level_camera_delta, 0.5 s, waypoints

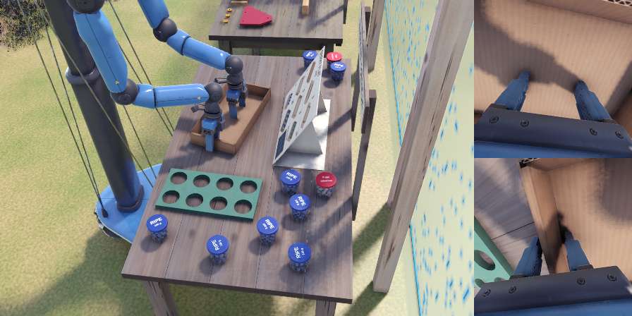R -184 1281 1352, -11 97 -23, 39 26 88, 39. L -83 1289 1568, 1 100 0, 41 0 91, 76. Base. Camera 1304, -5 71 70, 100 7 0

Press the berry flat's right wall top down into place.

R513454523526500489501 L499508502501499501501 B500500500
